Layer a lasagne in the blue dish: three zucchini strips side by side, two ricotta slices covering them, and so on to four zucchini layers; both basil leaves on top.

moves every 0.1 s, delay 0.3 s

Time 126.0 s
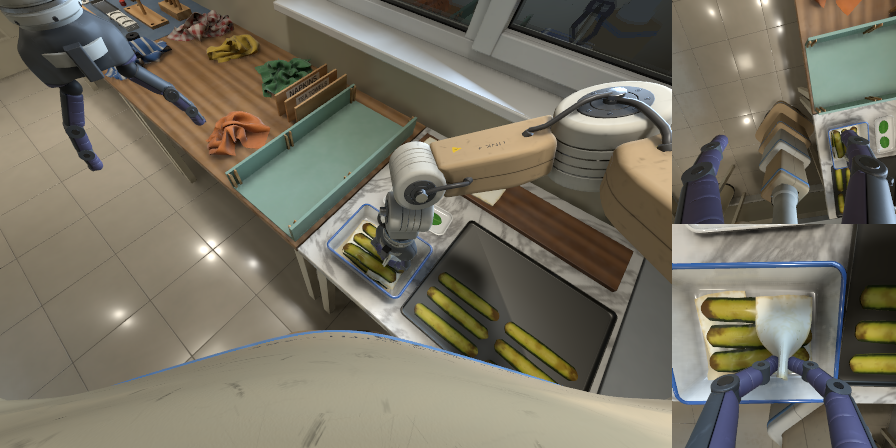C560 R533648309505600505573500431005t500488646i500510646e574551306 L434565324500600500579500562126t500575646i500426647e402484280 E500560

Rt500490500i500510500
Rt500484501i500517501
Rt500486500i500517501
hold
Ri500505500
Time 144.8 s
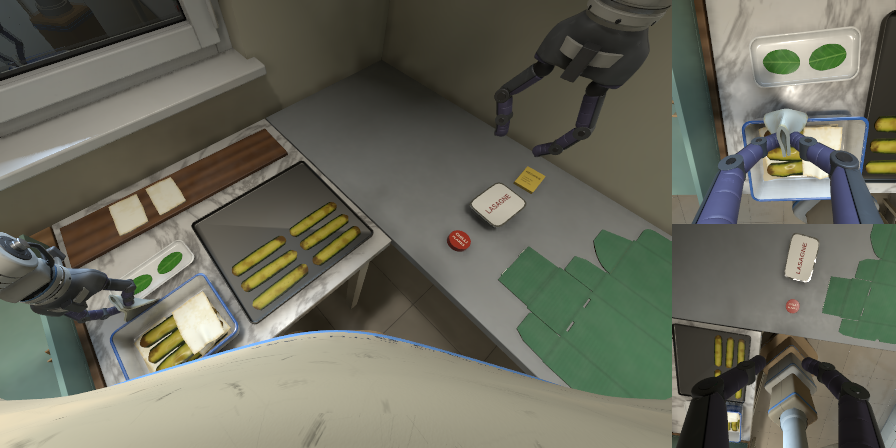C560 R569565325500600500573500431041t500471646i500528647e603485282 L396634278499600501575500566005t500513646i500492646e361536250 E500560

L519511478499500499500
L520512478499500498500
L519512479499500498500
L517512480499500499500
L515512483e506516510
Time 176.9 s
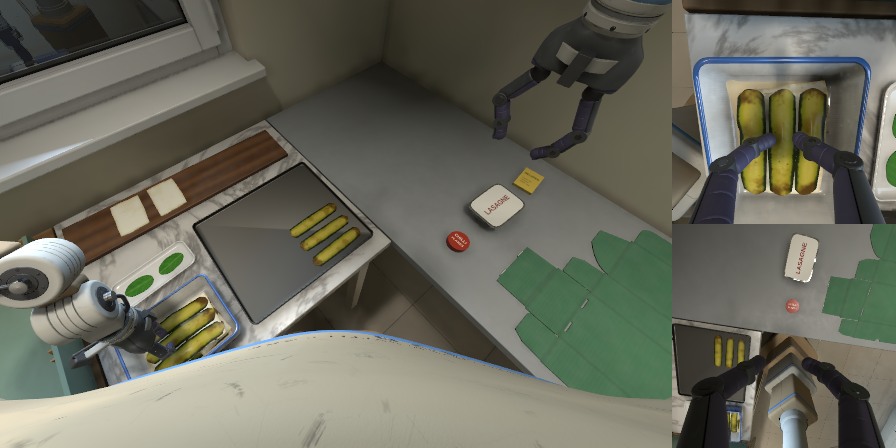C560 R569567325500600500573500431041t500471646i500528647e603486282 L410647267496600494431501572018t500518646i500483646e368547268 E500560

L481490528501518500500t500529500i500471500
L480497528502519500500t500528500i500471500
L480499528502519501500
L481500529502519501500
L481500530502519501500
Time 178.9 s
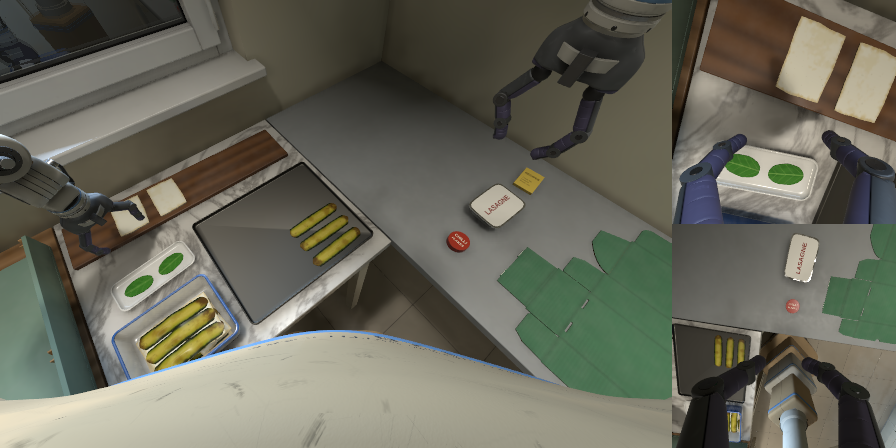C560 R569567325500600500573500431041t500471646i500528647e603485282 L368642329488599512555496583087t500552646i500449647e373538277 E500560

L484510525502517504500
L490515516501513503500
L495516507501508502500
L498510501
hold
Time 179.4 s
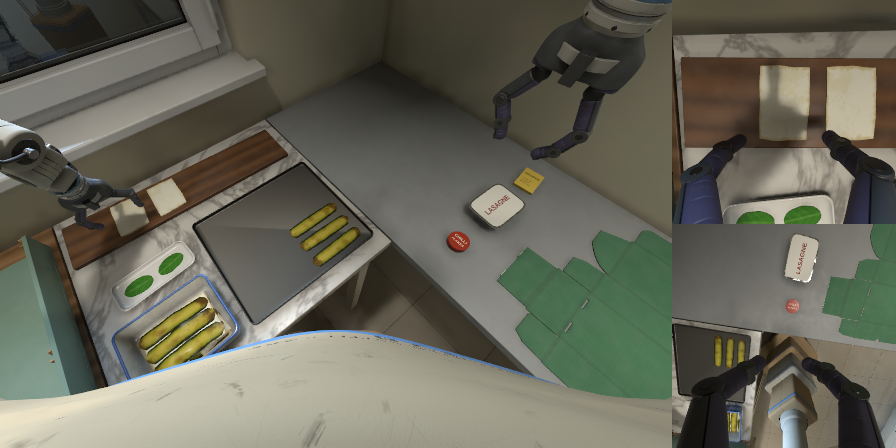C560 R569567325500600500573500431041t500471646i500528647e603485281 L359647342487598517578499562087t500552646i500449647e382545287 E500560

hold
L501497499500500501500
hold
hold
hold
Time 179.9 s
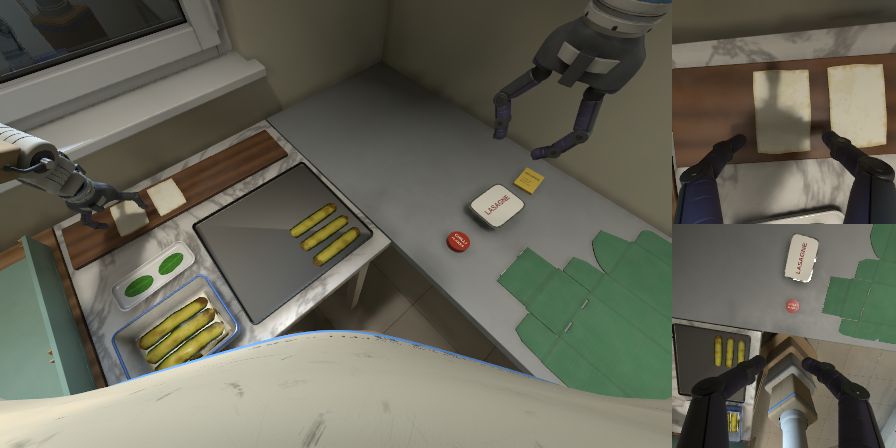C560 R569567325500600500573500431041t500471646i500528647e603485282 L359650343487597518580500560087t500552646i500449647e384548287 E500560

hold
L502498498
L502497497
hold
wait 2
L501504498
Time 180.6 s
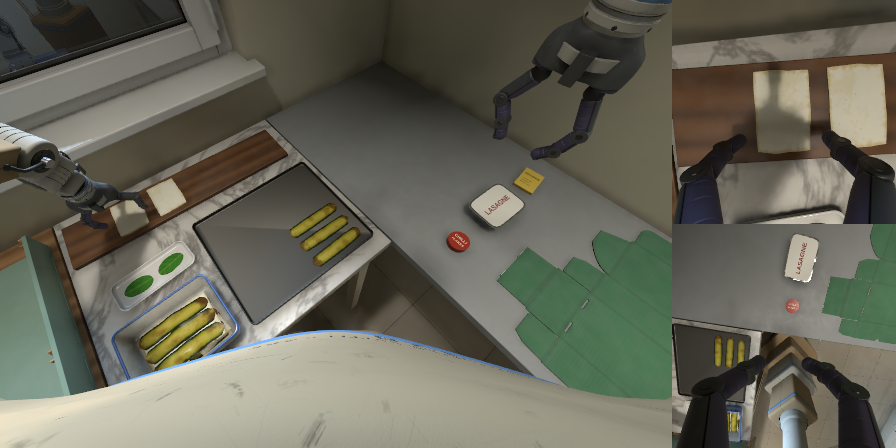C560 R569567325500600500573500431041t500471646i500528647e603485281 L359650343486597518580500560087t500552646i500449647e383547287 E500560

L502510497
L502512497
L502511498
L501508498
L501505498
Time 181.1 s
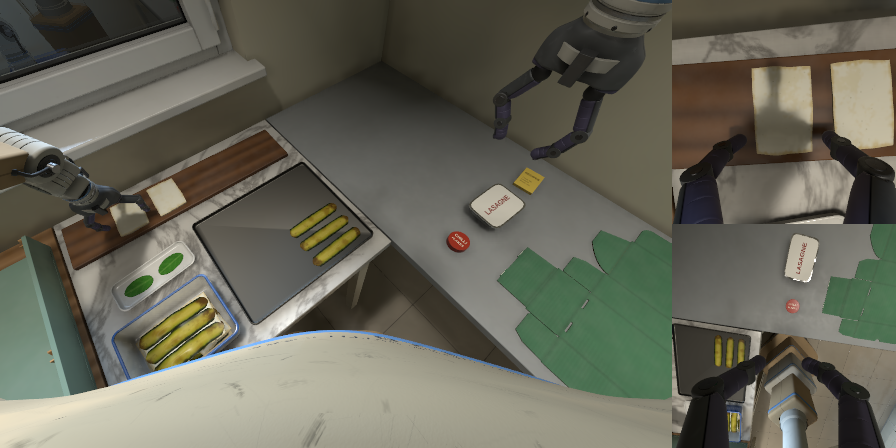C560 R569567325500600500573500431041t500471646i500528647e603485281 L359654343486597518580500560087t500552646i500449647e385551288 E500560

hold
hold
hold
Lt500493500i500506500
Lt500497500i500503500
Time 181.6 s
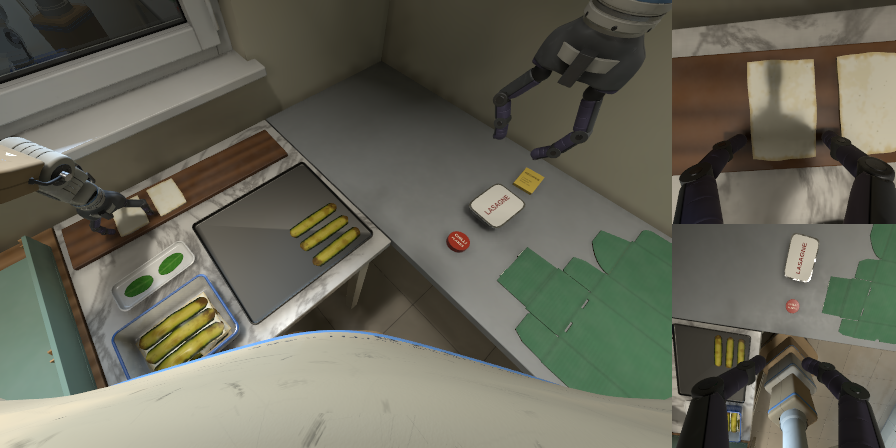C560 R569567325500600500573500431041t500471646i500528647e603485282 L359657343486597518580501560087t500552646i500449647e387554288 E500560

Lt500494500i500508500
L501499498t500492500i500513500
Lt500491500i500515500
Lt500491499i500513499
Lt500492499i500512499
Lt500489499i500513499
L501497499t500489499i500513499
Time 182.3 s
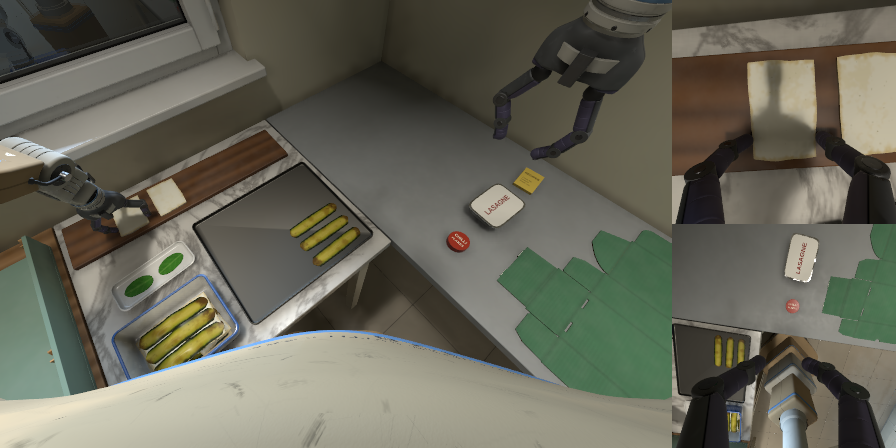C560 R569567325500600500573500431041t500471646i500528647e603486282 L359657343486597518580500560066t500543646i500460646e387554288 E500560

Lt500490499i500513498
Lt500491499i500512498
L502497498t500491499i500510498
Lt500492499i500508499
L501497498
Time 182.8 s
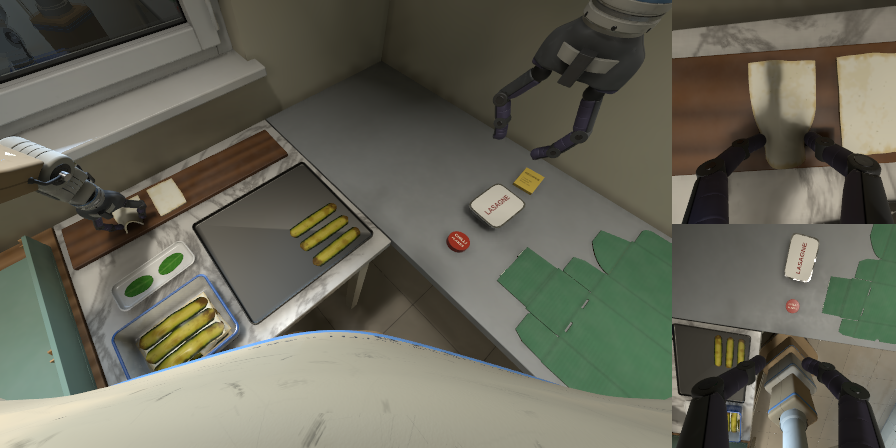C560 R569567325500600500573500431041t500471646i500528647e603485282 L359657343486597518580500560037t500529645i500475645e387554288 E500560

Lt500498501i500501501
hold
Lt500499501
Lt500498500i500501501
Lt500498500
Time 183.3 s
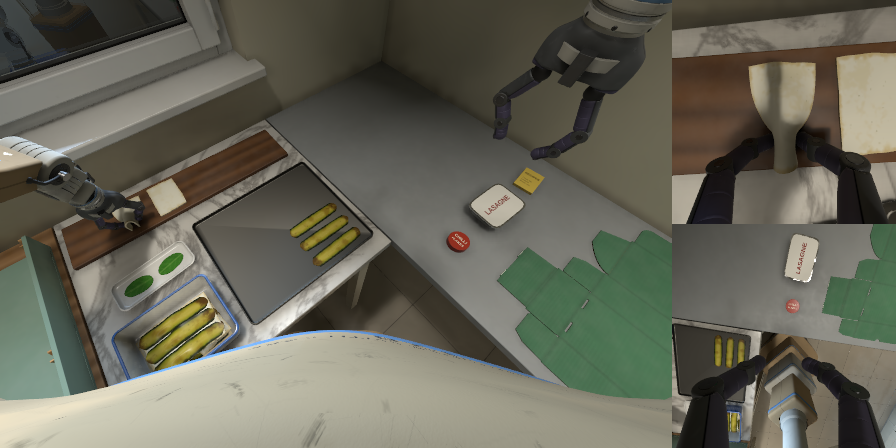C560 R569567325500600500573500431041t500471646i500528647e603485281 L359656343486597518580500560021t500520645i500482645e387553288 E500560

Lt500498500i500502500
Lt500497500i500503500
hold
Li500503500
Lt500497499i500503499
Li500503499
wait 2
Lt500499500
hold
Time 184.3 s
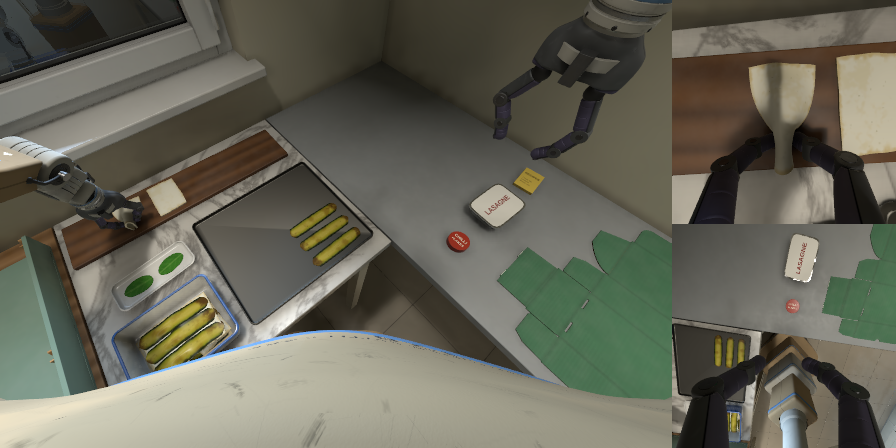C560 R569567325500600500573500431041t500471646i500528647e603485281 L359656342486597518580500560011t500515645i500487645e387553288 E500560

Li500502500
Lt500499500
hold
Lt500498500
L501492498i500502500
L501484498
L502473498t500498500
L501463498i500502499
L502453496499499499500t500498500i500503499
L504447493498498498500t500497500i500504499e485471490
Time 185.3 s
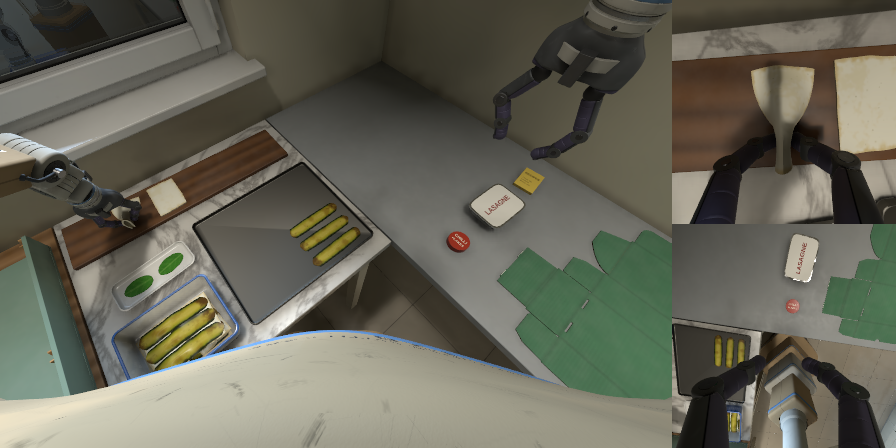C560 R569567325500600500573500431041t500471646i500528647e603485281 L359652342486597518580500560008t500513645i500489645e383548287 E500560

L510452482497498497500t500497499i500505498e482474483
Re499501502 L517462467497498497500t500495498i500507498e479476474
L523478457497498498500t500494498i500508497
L526493450496498498500t500494498i500509497
L528502448496498497500t500493497i500510496
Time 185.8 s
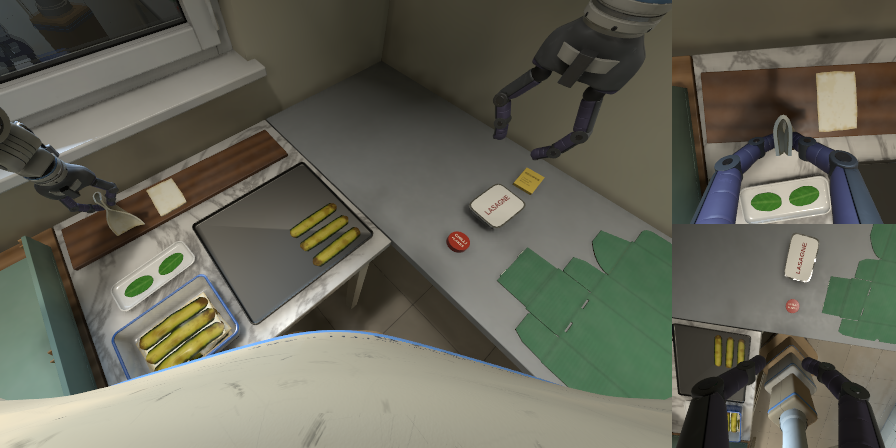C560 R569567325500600500573500431041t500471646i500528647e603486281 L362629337489598516579499561005t500512645i500490645e372532276 E500560

L527505449496498497500
L527505449496498497500
L528506448496498497500
L526506451497498497500
L524505455497498497500
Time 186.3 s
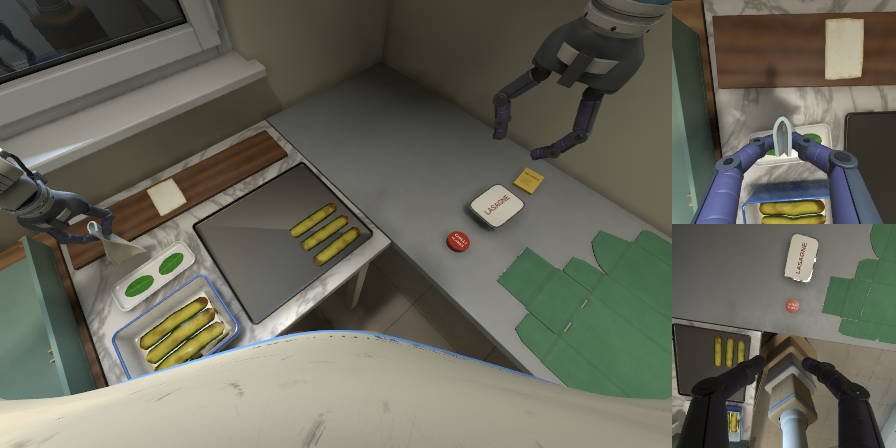C560 R570567325500600500573500431041t500471646i500528647e603486282 L375628312492599510577500564004t500511645i500490645e363532259 E500560

L521503462
L516502471498499499500
L510501482t500496499i500505499
L504500492t500498499i500503499
hold
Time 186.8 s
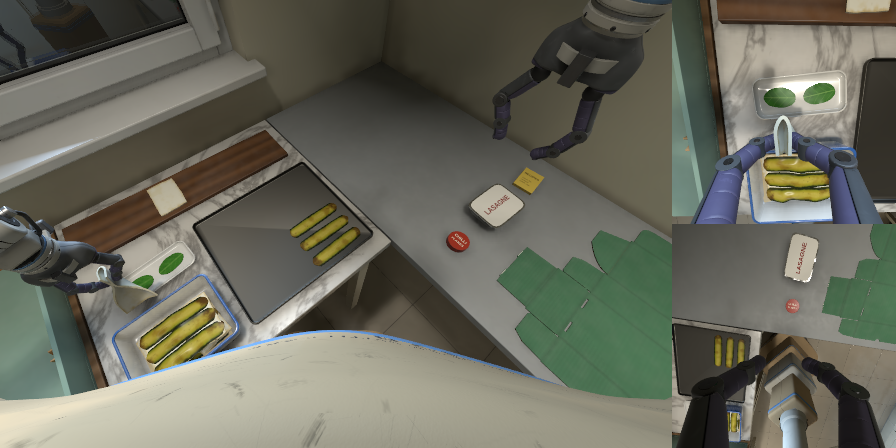C560 R569567325500600500573500431041t500471646i500528647e603486282 L387631289495600507575499566004t500511645i500490645e360535249 E500560

Lt500497499i500504499
hold
hold
hold
L500499500
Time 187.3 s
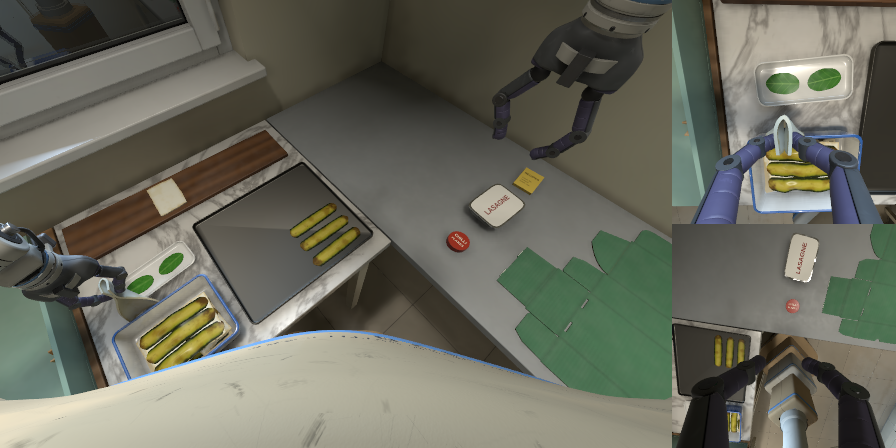C560 R569567325500600500573500431041t500471646i500528647e603486282 L389631286495600505575500567005t500512646i500490646e360535248 E500560

hold
hold
hold
hold
hold
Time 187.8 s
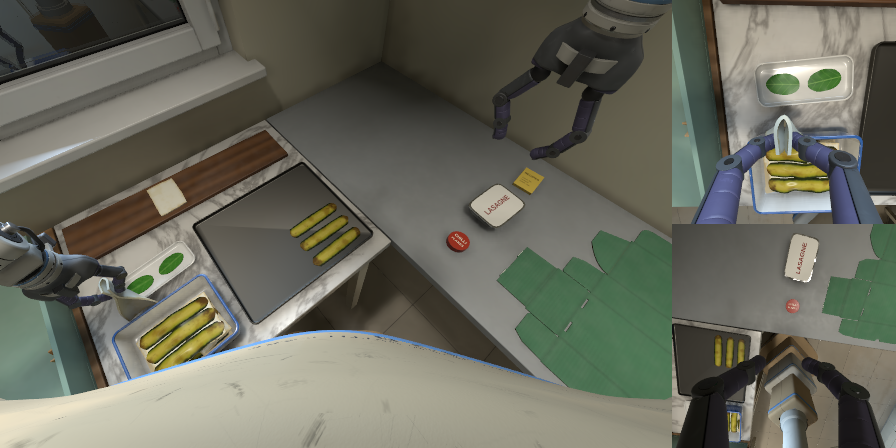C560 R569567325500600500573500431041t500471646i500528647e603486282 L388631286495600505575500567005t500512646i500490646e360535248 E500560

hold
L501498499
hold
hold
L505500494
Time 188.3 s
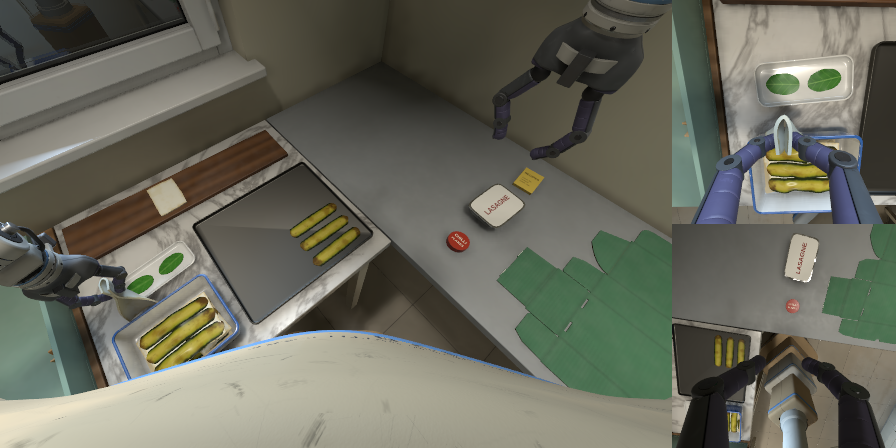C560 R569567325500600500573500431041t500471646i500528647e603486282 L389631286495600505575500567005t500512646i500490646e360535248 E500560

L511503488
L515506483499500499500
L518508480498500498500
L519509478497500498500
L520508478497500497500
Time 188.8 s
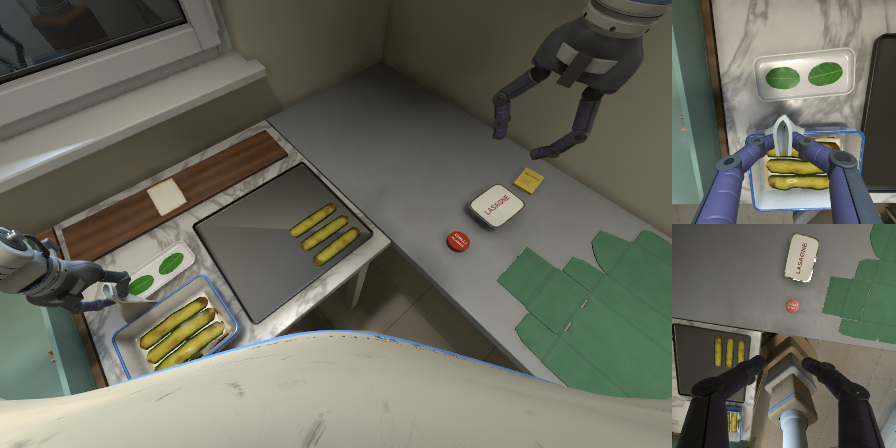C560 R569567325500600500573500431041t500471646i500528647e603486282 L392633282496600505575500567005t500512646i500490646e360536249 E500560

L520508478
L519509478498501497500
L519509478497501497500
L519509478497500498500e502510509
L518508479498500498500e503512506
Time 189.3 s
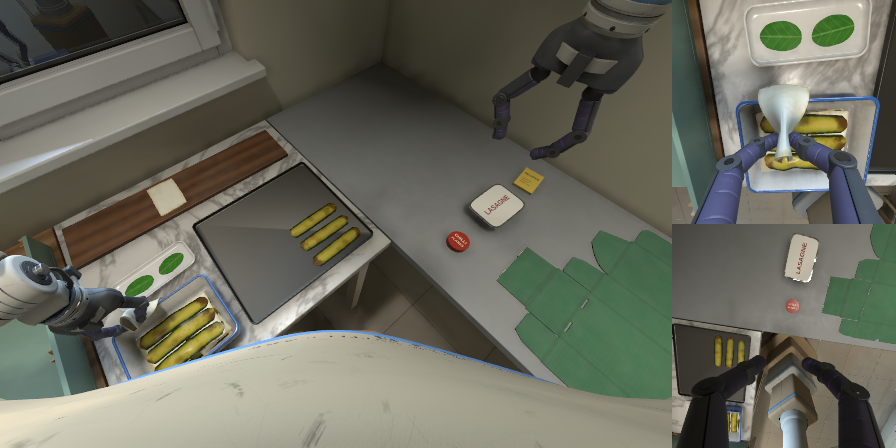C560 R569567325500600500573500431041t500471646i500528647e603486282 L402639271500600500575500566005t500512646i500490646e361538252 E500560

L519509479498500498500e504513508
L516510482
L514511484
L510510489500500499500
L506509493
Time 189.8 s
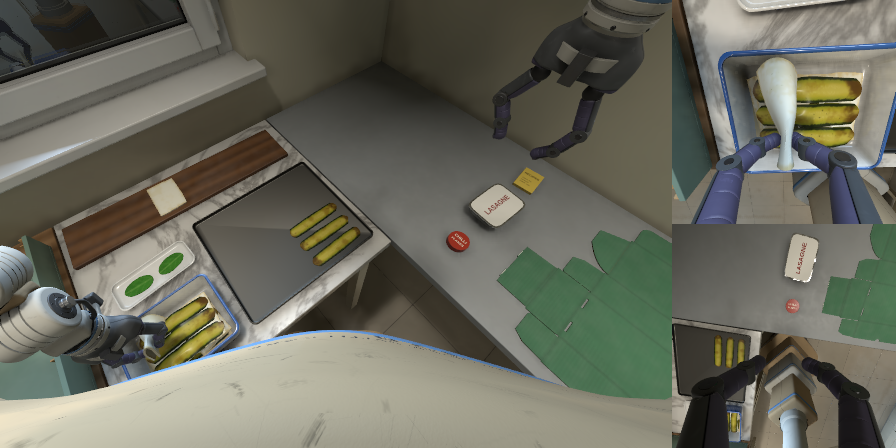C560 R569567325500600500573500431041t500471646i500528647e603486282 L412644260503600496575500566005t500512646i500490646e363545257 E500560

L503506496500500500500t500499499i500501499
Lt500508500i500492500
Lt500515501i500484501
Lt500515501i500483501
L500499499i500489500
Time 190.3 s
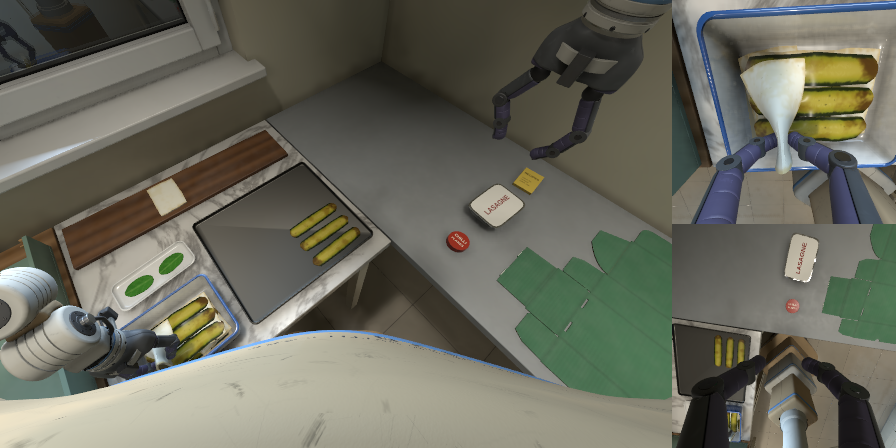C560 R569567325500600500573500431041t500471646i500528647e603486282 L415649257504600496575500566008t500513645i500488646e365549259 E500560

hold
hold
Li500499500
hold
hold
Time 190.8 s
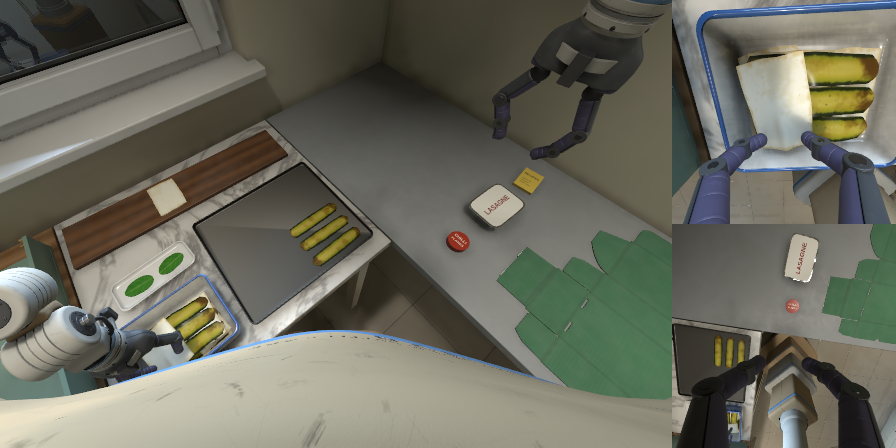C560 R569567325500600500573500431041t500471646i500528647e603486282 L414649257504600496575500566039t500528646i500472646e365548258 E500560

hold
L500489502496500497500
L498479506493500495500
L494476516494500496500
L491480528496500498500t500506499i500494500
L488488539500500501500t500518499i500483500
L486495547504501504500t500523500i500477500
L485499548506501505500t500517500
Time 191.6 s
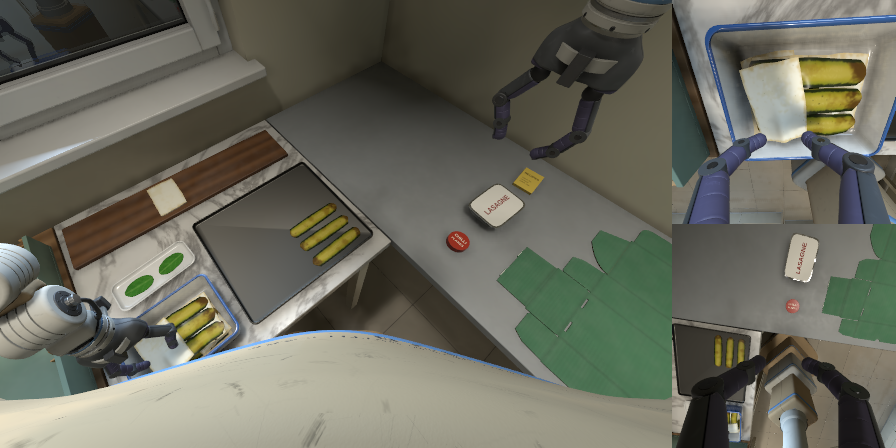C560 R569567325500600500573500431041t500471646i500528647e603486282 L413641262509599488575501566040t500528646i500472646e363542257 E500560

L485500548506501505500
L485500548506501505500e509496522
L485500548507500505500
L484500549507500506500
L484500549507501506500
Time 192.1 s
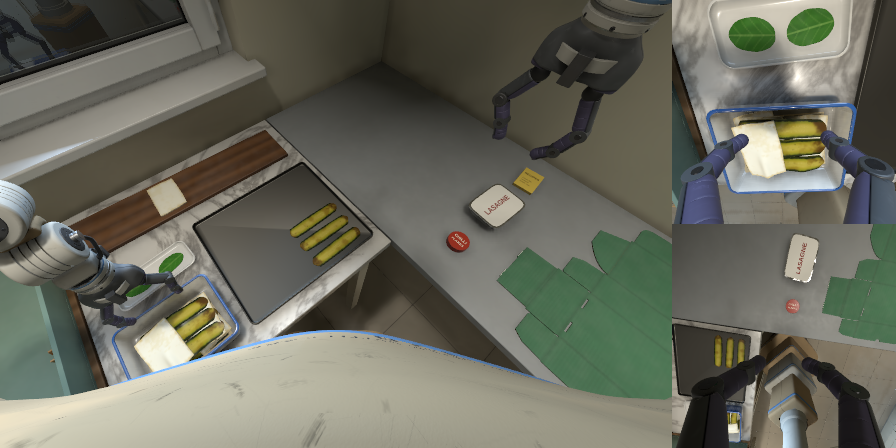C560 R569567325500600500573500431041t500471646i500528647e603486282 L404640287503600495576501565085t500551646i500449647e366540266 E500560

L485500549507501505500
L485500548507500505500
L485500548507500506500
L485500549507501506500
L485500548507501505500
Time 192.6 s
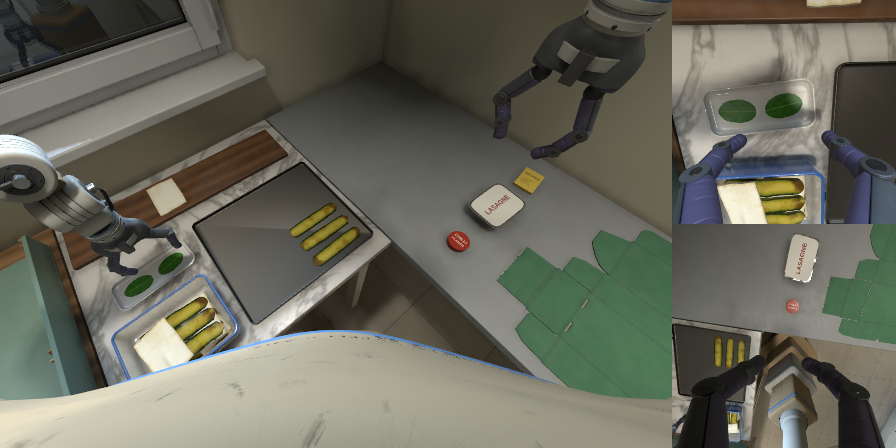C560 R569567325500600500573500431041t500471646i500528647e603486282 L395641314494600506576500565086t500552646i500449646e372540276 E500560

L485501548507501505500
L485501548507501506500
L485502546507501506500
L487507541507500505500
L489512534506500504500
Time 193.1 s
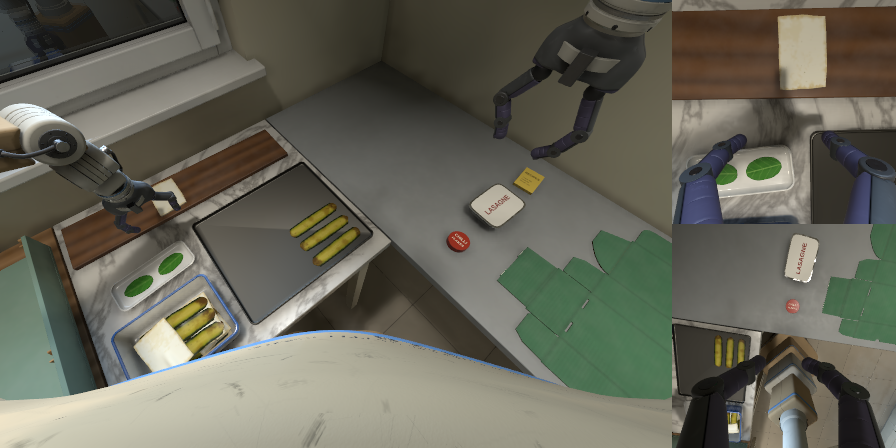C560 R569567325500600500573500431041t500471646i500528647e603485282 L386642342485597518577500564086t500552646i500449646e383543288 E500560

L493516521504500503500
L498516509
L500510501502501501500
L500503498
hold
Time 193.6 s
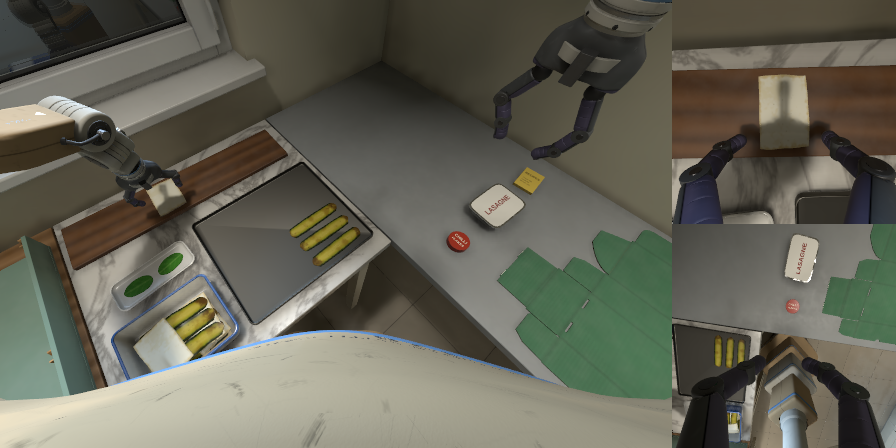C560 R569567325500600500573500431041t500471646i500528647e603485281 L380647360479594525577500564086t500552646i500449646e396551296 E500560

hold
hold
hold
hold
L501498497
hold
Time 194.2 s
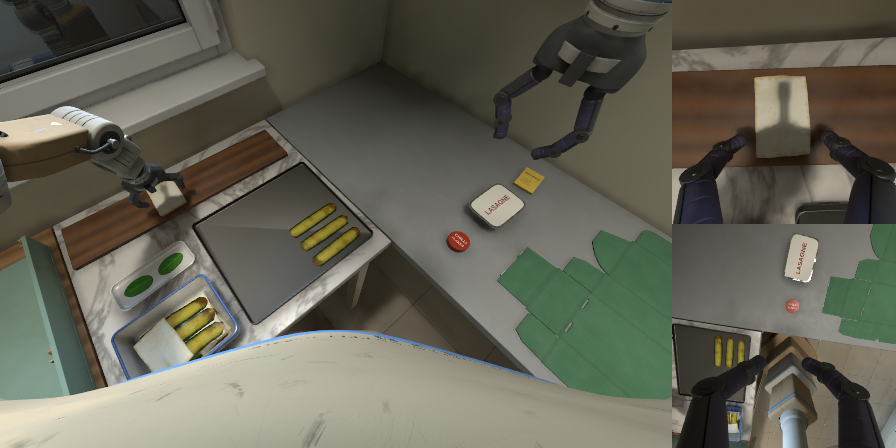C560 R569567325500600500573500431041t500471646i500528647e603485281 L380650360479594527578500563086t500552646i500449646e396552295 E500560

hold
hold
L501504498
L501509497499499500500
L501511497
L500511497
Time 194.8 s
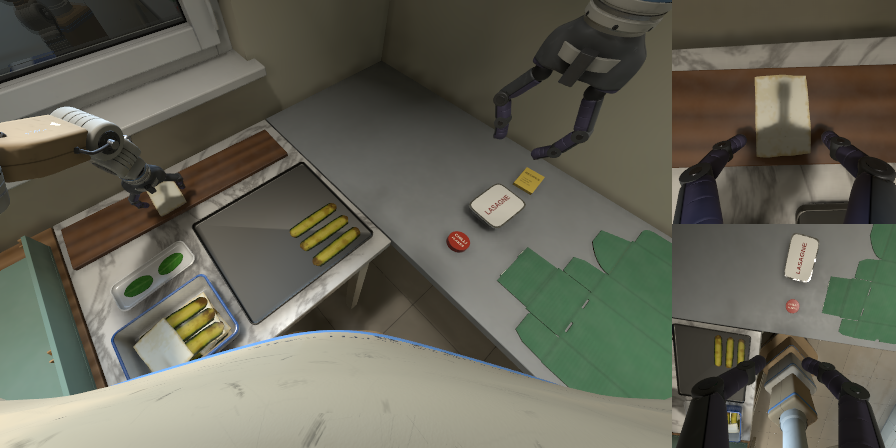C560 R569567325500600500573500431041t500471646i500528647e603485281 L380650360479594527578500563086t500552646i500449646e396553295 E500560

L500508498
L501505497
L501501498
hold
hold
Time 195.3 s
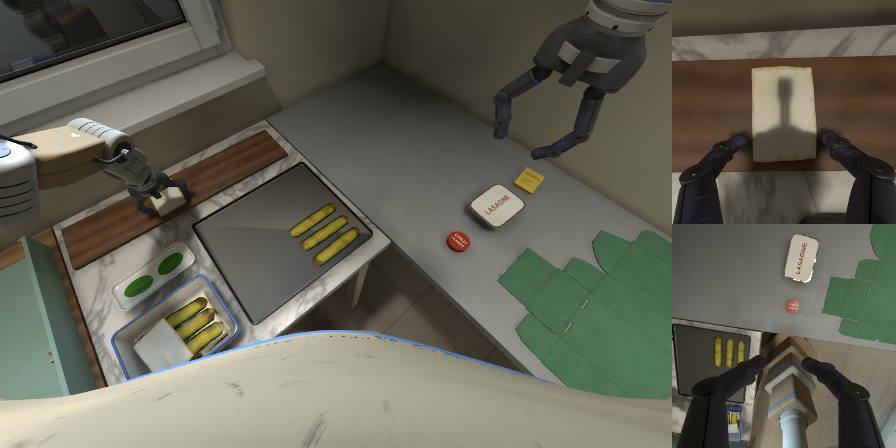C560 R569567325500600500573500431041t500471646i500528647e603485281 L380656360479594526577500564086t500552646i500449646e401558296 E500560

hold
Lt500493500i500511500
hold
Li500506500
Lt500498500i500505500
hold
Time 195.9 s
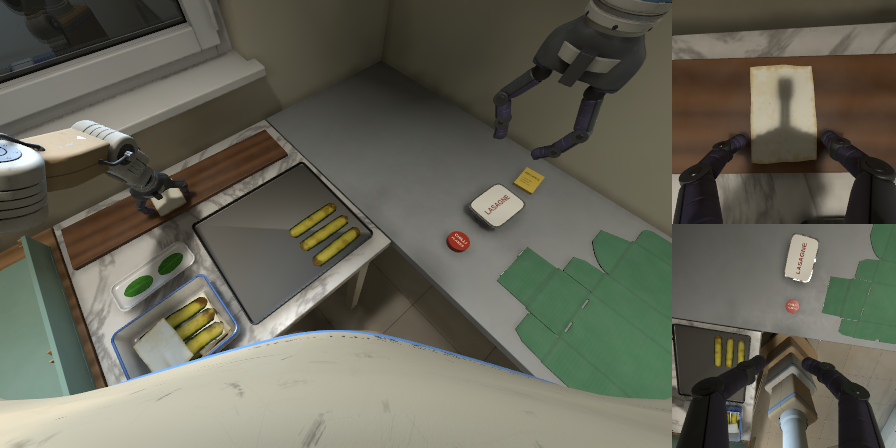C560 R569567325500600500573500431041t500471646i500528647e603486281 L380657360478594526577501564081t500549646i500452646e402558296 E500560

Lt500503500i500502500
Lt500498500i500508500
Lt500494500i500513499
Lt500491500i500516499
Lt500490500i500515499
Lt500490499i500514498
Lt500489499i500512498
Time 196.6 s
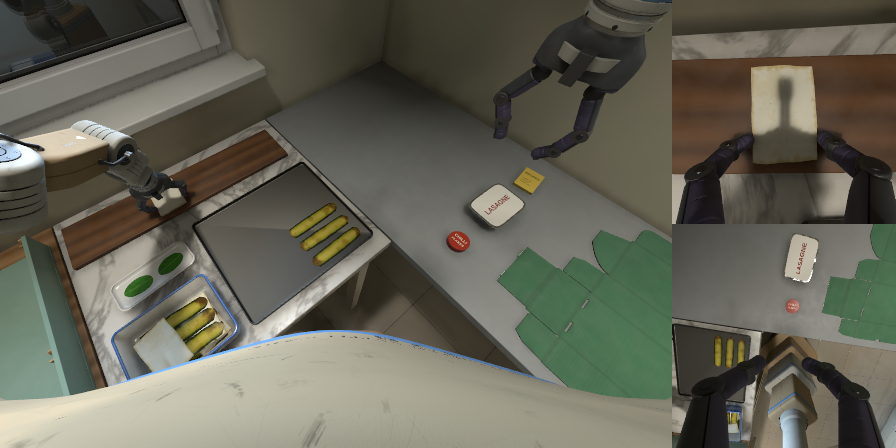C560 R569567325500600500573500431041t500471646i500528647e603485282 L380657360478594526577500564065t500544646i500462646e402558296 E500560

Lt500490498i500511498
L500497497t500490499i500509499
Lt500492499i500508499
L501496498t500493499i500507499
Lt500497500i500503500
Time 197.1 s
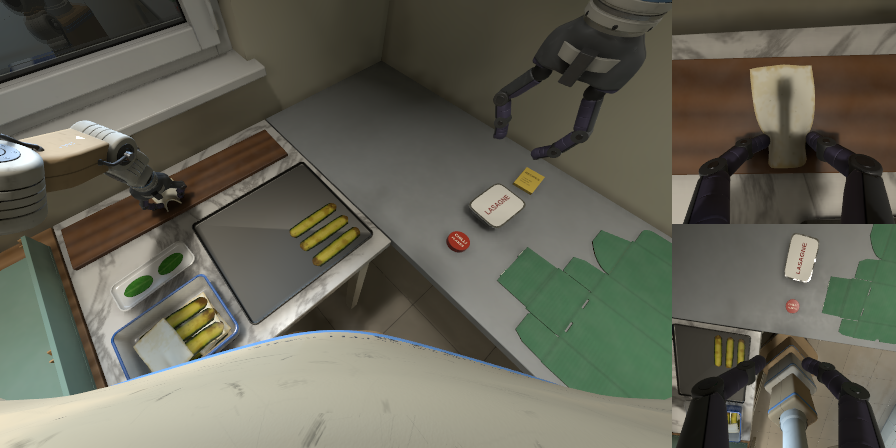C560 R569567325500600500573500431041t500471646i500528647e603485281 L380657360479594526577500564034t500530645i500479644e401558296 E500560

Lt500500501i500499502
Lt500500501i500499502
Li500500501
Lt500498500i500502500
Lt500498500
Lt500498500i500502500
Lt500498500i500502500
Lt500498500i500502500
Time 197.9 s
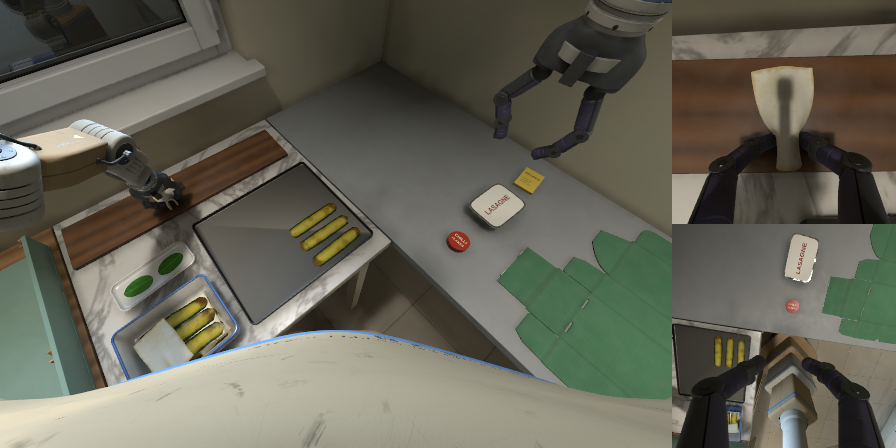C560 R569567325500600500573500431041t500471646i500528647e603485281 L380656360478594526577500564020t500522645i500485645e401558296 E500560

Lt500498500i500502500
Lt500498500i500503500
Lt500498500
Lt500498500
Lt500497499i500503499
hold
Lt500498500
hold
Li500502500
Lt500499500
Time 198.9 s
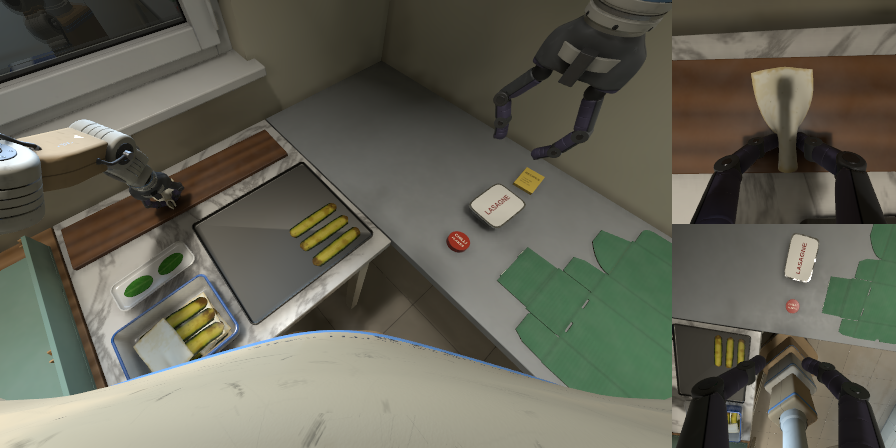C560 R569567325500600500573500431041t500471646i500528647e603485281 L380656360478594526577500564010t500517645i500490645e401558296 E500560

Lt500498500i500502500
Li500502500
Li500503500
Lt500498499i500503499
Li500503499
Lt500497499
Lt500498500
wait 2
L501491497i500503499
L501483497
L501474498
L501466498t500498499
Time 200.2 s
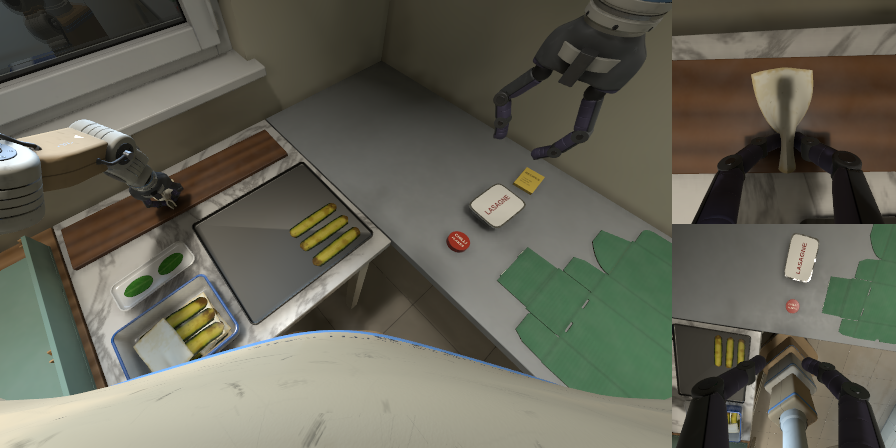C560 R569567325500600500573500431041t500471646i500528647e603485281 L380655359478594526577500564006t500515645i500492645e400557296 E500560

L501457497
L502452493498500499500t500497499
L506453483497499498500i500505498e482467492
L510460473497499498500t500496499i500506498e479472486
L513474462497499498500t500495498i500507497e477481481
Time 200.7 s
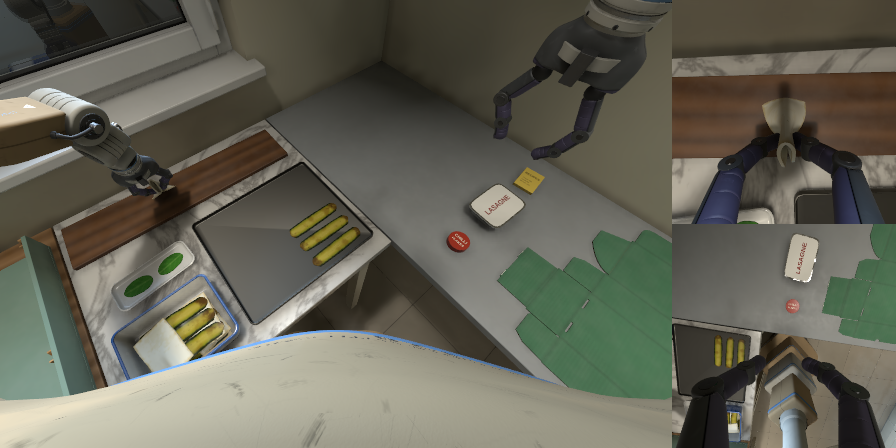C560 R569567325500600500573500431041t500471646i500528647e603485281 L380636359479594526577500564006t500515645i500492645e390543293 E500560

L516489454497499497500t500494498i500509497e479490481
L518499450496499497500t500493498i500510496e482497481
L519504449496499497500
L519505451496499497500
L519506450496499498500t500493497i500511495
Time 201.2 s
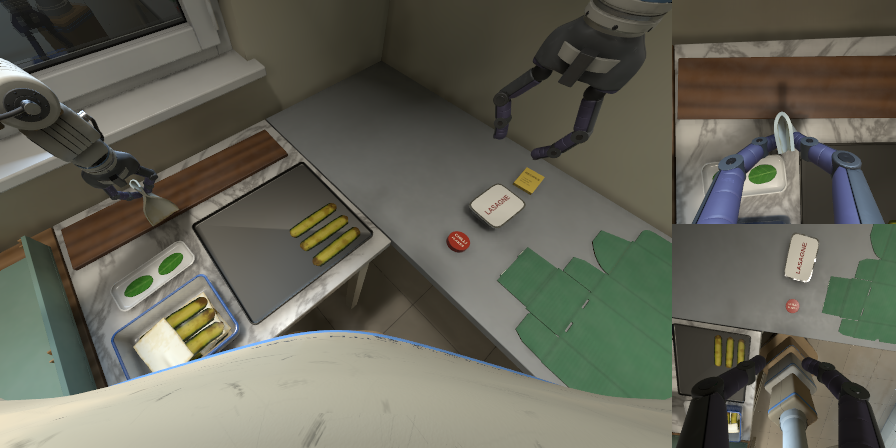C560 R569566325500600499573500431041t500471646i500528647e603485281 L388625339482596521576500565004t500514645i500493645e377533282 E500560

L519505449496499498500
L518505451497499497500
L517505455497499497500
L515504460497500498500
L512503468498500499500t500494498i500509497
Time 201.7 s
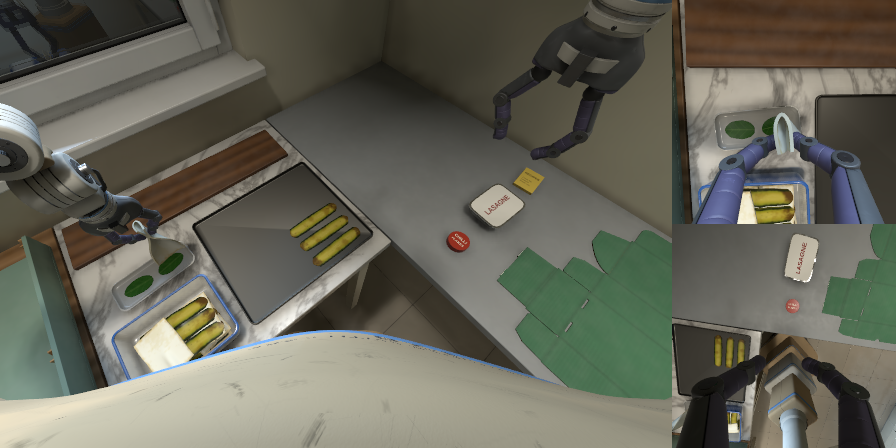C560 R569567325500600500573500431041t500471646i500528647e603486282 L397629313486598516575500566004t500514645i500493645e370536273 E500560

L509502476t500497499i500505498
L505500487i500504499
L502499495499500499500
L501499498
L501498499499500500500
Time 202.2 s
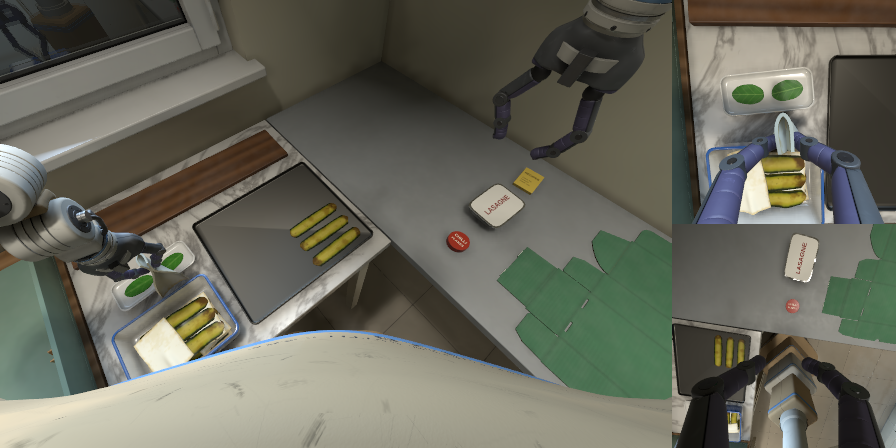C560 R569567325500600500573500431041t500471646i500528647e603486282 L403631299488598514575500566005t500514646i500493646e368538270 E500560

L501498499
hold
hold
hold
hold
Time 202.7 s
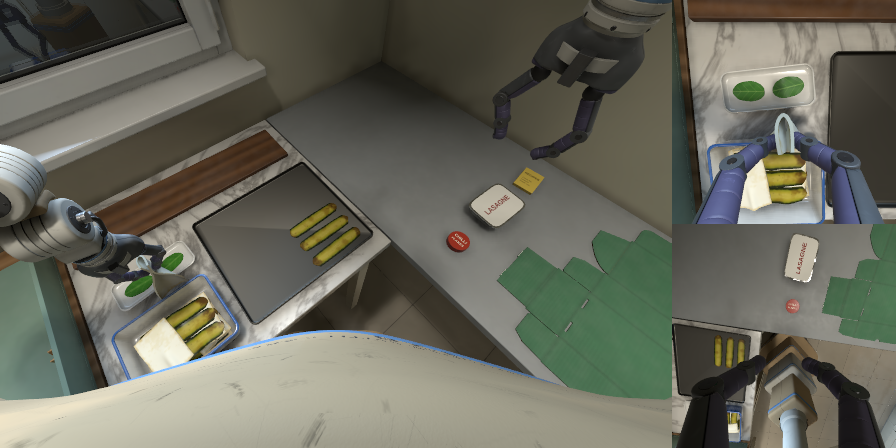C560 R569567325500600500573500431041t500471646i500528647e603486282 L403631298488598513575500566005t500514646i500493646e368538270 E500560

L500499500
hold
hold
hold
hold
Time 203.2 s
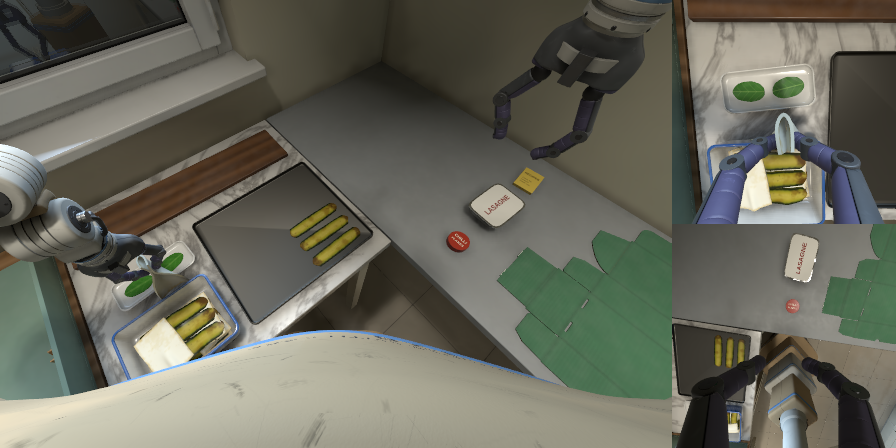C560 R569567325500600500573500431041t500471646i500528647e603486282 L403631298488599513575500566005t500514646i500493646e368538270 E500560

hold
hold
hold
hold
hold
